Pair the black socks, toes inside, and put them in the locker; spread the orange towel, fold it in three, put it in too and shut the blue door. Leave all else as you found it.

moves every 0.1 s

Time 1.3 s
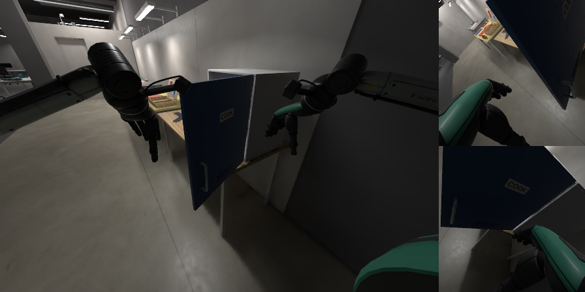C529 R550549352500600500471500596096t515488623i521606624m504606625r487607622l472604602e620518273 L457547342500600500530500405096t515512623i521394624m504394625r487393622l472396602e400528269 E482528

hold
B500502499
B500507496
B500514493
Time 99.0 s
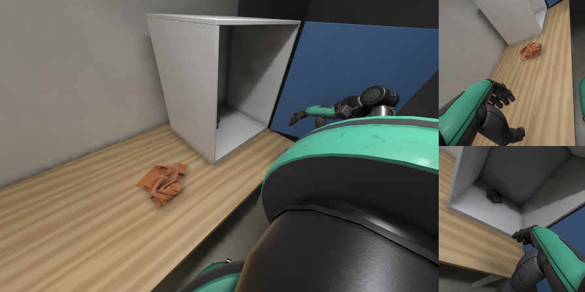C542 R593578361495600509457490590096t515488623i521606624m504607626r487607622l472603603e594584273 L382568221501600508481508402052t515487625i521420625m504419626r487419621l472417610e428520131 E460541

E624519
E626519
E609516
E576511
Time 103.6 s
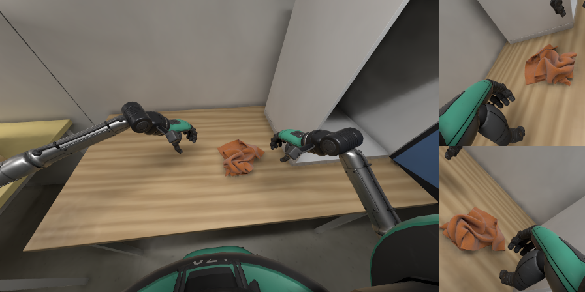C548 R557603339498599511470488595041t515519624i521574625m504576625r488576622l473578609e595591239 L473600349503600502437504422052t515486624i521419625m504420625r488419621l472417610e393554273 E494546

R490509513504509502500i500501500 L543503529503513498500
R490512512504509501500 L541507528503513498500
R491514512504509501500 L539512526502512499500
R491517511504507501500 L535520523502510499500
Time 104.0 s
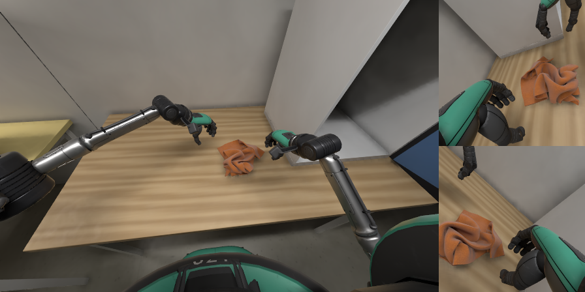C548 R553608344498598517483483597041t515519625i521575625m504575625r488576622l473578609e588595239 L490603360506600504424507435052t515487624i521419625m504420625r488419621l472417610e408557285 E494546

R492520510503505501500 L531529521502507499500e535509516
R493523509502504501500 L528537519502506499500e536511513
R494526509502504500500 L527540518502505499500e539513510
R495522507502503500500 L520533513501504499500
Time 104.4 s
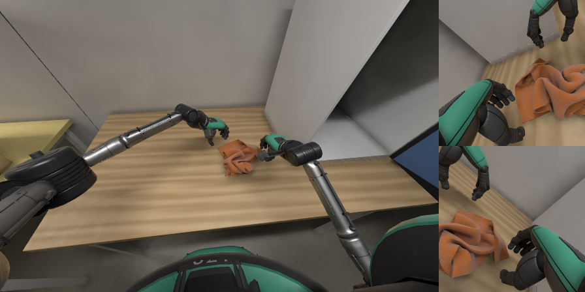C548 R550617349498598521490479597041t515519625i521575625m504575625r488576622l473578609e582598238 L503617368507600504418508443052t515487624i521419625m504420625r488419621l472417610e424562291 E494546

R497512503501502500500 L509517507
L501504502
hold
hold
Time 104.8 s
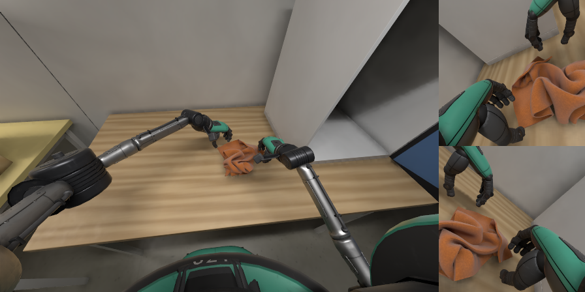C548 R549620349498598521491478597041t515519625i521575625m504575625r488576622l473578609e581598238 L506621370508600505417509445052t515487624i521419625m504420625r488419621l472417610e428563292 E494546

hold
hold
R501499500
hold
hold
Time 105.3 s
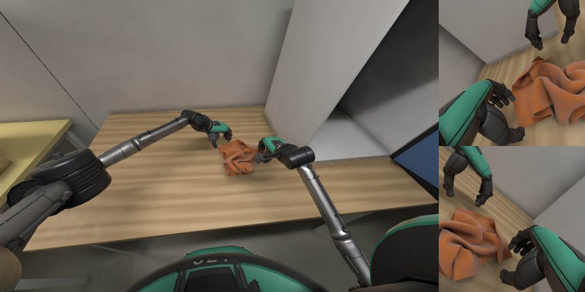C548 R549620349498598521491478597041t515519625i521575625m504575625r488576622l473578609e581598238 L506621370508600505417509444052t515487624i521419625m504420625r488419621l472417610e428563292 E494546

hold
R500512503499502500500 L502512501
R500523507499504500500 L504523502
R499528508499504500500 L504528502
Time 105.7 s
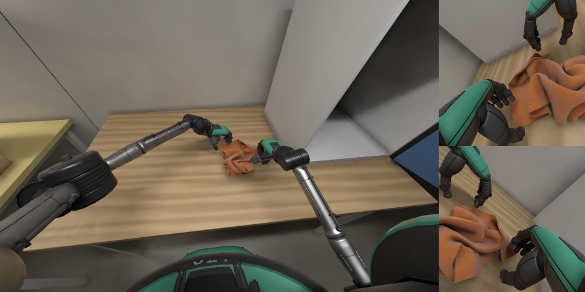C548 R549626351499598521495479598041t515519625i521575625m504575625r488576622l473578609e579599238 L506628370508600505417509444052t515487624i521419625m504420625r488419621l472417610e431565292 E494546

R499524506499503500500 L503523502
R499520503499502500500 L502520501
R499516501500501500500 L501515500
R500509500 L500509500
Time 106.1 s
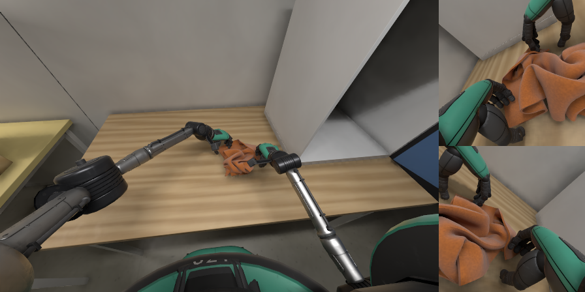C548 R549633352499598519497481598041t515519625i521575625m504575625r488576622l473578609e576600238 L507635371508600505417509444052t515487624i521419625m504420625r488419621l472417610e436568291 E494546

R500503500 L500503499
hold
hold
hold
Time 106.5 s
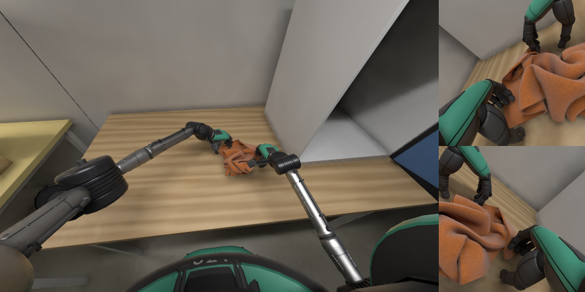C548 R549634353499598520497480598041t515519625i521575625m504575625r488576622l473578609e576600238 L507635371508600505417509444052t515487624i521419625m504420625r488419621l472417610e436568291 E494546

L499503499502500498500
L499504499502500497500
Lt501499501
L499505500501500499500
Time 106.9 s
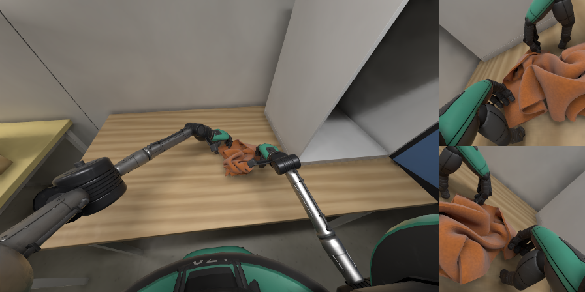C548 R549634353499598520497480598041t515519625i521575625m504575625r488576622l473578609e576600239 L507634371510599507418512445052t515487625i521419625m504420625r488419621l472417610e435569291 E494546

hold
hold
Rt500503500i500497500m500498500r500497500l500498500 L500504499t500497500i500503500m500502500r500503500l500501500
R500499501t500505500i500495500m500495500r500495500l500496500 L500503499t500495500i500505500m500505500r500505500l500503500
R500498502i500495500r500495500l500496500 L501502500i500505500
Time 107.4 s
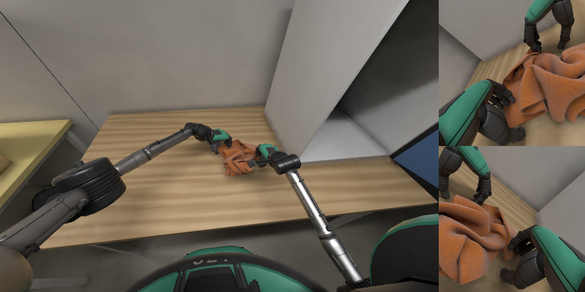C548 R549634353499598520497480598035t515522625i521572625m504572625r488573622l473575609e576600238 L507634371510599507418512445049t515487625i521423625m504423625r488423621l472419610e435569290 E494546

R500498503t500505500i500495500m500496500r500495500l500496500 L502503501501500498500i500505500m500505500r500505500l500503499
R500499504t500504500i500495500m500496500r500495500l500496500 L503503502i500505500m500505500r500505500l500503499
R500500504t500504500i500495500m500496500r500495500l500495500 L503503502t500495500i500505500l500504500
R500500504t500505500i500495500m500496500r500495500l500495500 L504503502501500499500i500505500m500504500r500505500l500506500
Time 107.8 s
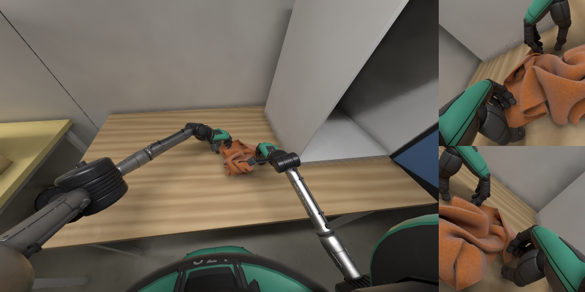C548 R549633354499598520497480598025t515527625i521566625m504568625r488567622l473570609e576600240 L508634372511599507418513445043t515486625i521429625m504428625r488428621l472423609e436569291 E494546

R500500504t500505500i500495500m500495500r500495500l500495500 L503504502501500498500i500505500m500504500r499504500l500506500
R500499504t500505500i500495500m500496500r500495500l500495500 L503504501t500493499i500505500m500504500r499504500l500505500
R500499504t499504500i500495500m500495500r500494500l500495500 L503504501501500498500i500505500m500504500r500505500l500505500
R500499505t499505500i500494500m500495500r500494500l500495500 L504504502i500505500m500504500r500505500l500505500
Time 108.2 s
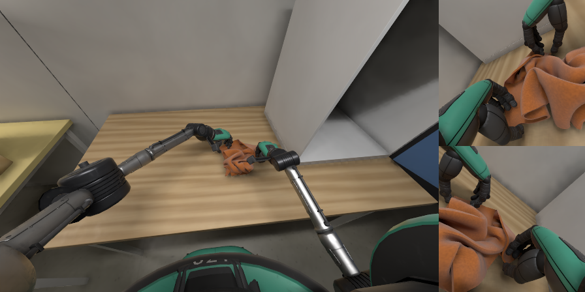C548 R549633355499598520497480598014t515532625i521560626m504562625r488560622l472564609e576600241 L510634373513599508418515445033t515482624i521435626m504433625r487434621l472430609e437569290 E494546

R500500505t500505500i500494500r500494500l500494500 L503504502t500494500i500505500m500504500r500505500l500505500
R500500504t500505500i500494500m500495500r500494500l500494500 L503504502i500506500m500504500r500505500l500505500
R500500504t500505500i500494500m500495500r500494500l500494500 L503504502t500494500i500506500m500504500r500505500l500505500
R500499504t500505500i500494500m500495500r500494500l500494500 L504505502t500493500i500506500m500504500r500505500l500505500
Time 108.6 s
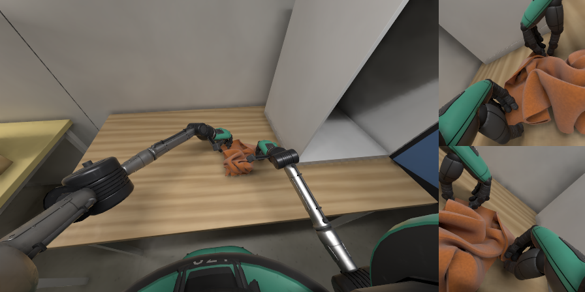C548 R549633357499598520497480598002t515538625i521553626m504556625r488553622l472557609e575600243 L511634374513599508418515445025t515480624i521441626m504438625r487440621l472436609e439569291 E494546

R500499504t500505500i500493499m500495500r500494500l500494500 L504505502t500493500i500506500m500505500r500505500l500505500
Rt500506500i500494498m500495500r500495500l500494500 L504505502t500493500i500506500m500505500r500505500l500505500
Rt500507499m500495500l500495500 L504505502t500492499i500506499m500505500r500505500l501505500
Rm500495500 L503505502t500492500i500507499m500505500r500505500l501505500
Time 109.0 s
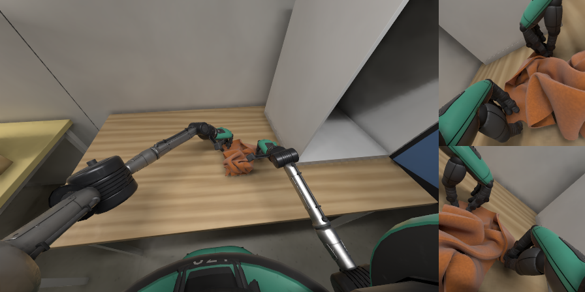C548 R549632358499598520497480598000t514540626i521548625m504550625r487547622l472550610e575600244 L512635374513599508418515445014t515476624i521449625m504444625r487446622l472443609e441569291 E494546

Ri500498499m500500499 L503505502t500492500i500506499m500505500r500505500l500505500
Rt502516494i499493497m500498498 Lt500493500m500505500r500505500l500505500
R501499501t504526490i498488495m500495497 L501503500t500492499m500505500r500505500l500505500
R501490502t505532485i498484493m500493497 L501494500500500501500t500490499m500505500l500505500
